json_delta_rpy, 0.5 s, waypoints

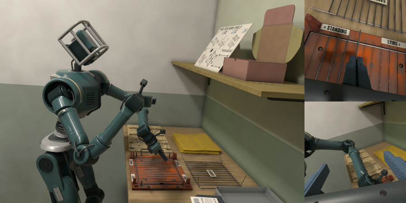R 417 -148 442, -1 100 -9, 100 1 0, 110. L 549 27 72, 63 17 -76, 26 -96 0, 2. Base. Camera 600 -1332 691, -11 97 -21, 99 13 9

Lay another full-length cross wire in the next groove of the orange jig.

{"right": {"position": {"x": 0.0, "y": 0.0, "z": -0.1}}, "left": {"position": {"x": -1.1, "y": 1.6, "z": -34.7}, "rotation": {"roll": 0.0, "pitch": 0.0, "yaw": -0.5}, "grip": 0.00}, "base": {"forward": 0.0, "left": 0.3, "turn_left": 0.0}}
